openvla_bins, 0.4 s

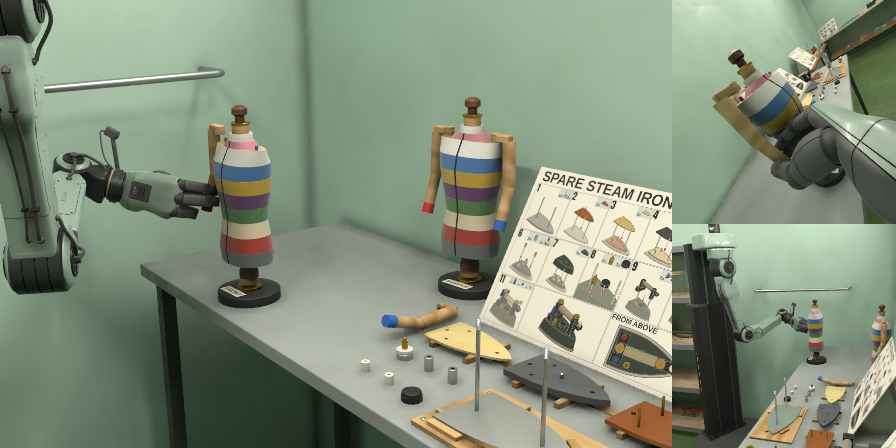R -255 -58 1718, 71 12 69, 66 22 -72, 14, tips 21 38 148, 31 72 150, 11 71 150, -14 51 67. Base. Camera 598, -2 -96 -27

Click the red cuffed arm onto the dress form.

130 129 127 126 124 128 1 128 128 128 128 128 128 128 128 128 128 128 128 128 128 128
